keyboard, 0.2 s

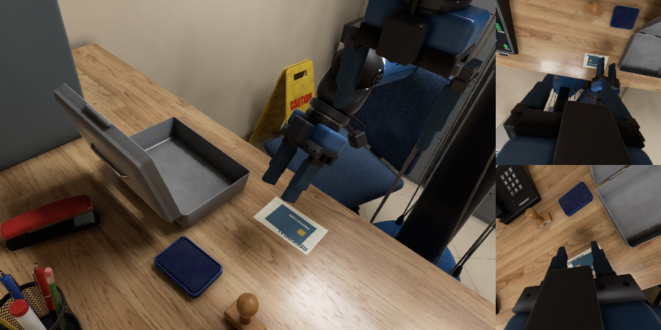R 88 422 416, -45 79 -41, -49 16 86, 48. L 170 214 331, 0 100 0, -73 0 69, 94. Camera 533, 5 67 74, 100 -7 0

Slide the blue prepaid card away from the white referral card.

R> d18 f32 s2 i4 q8 j2
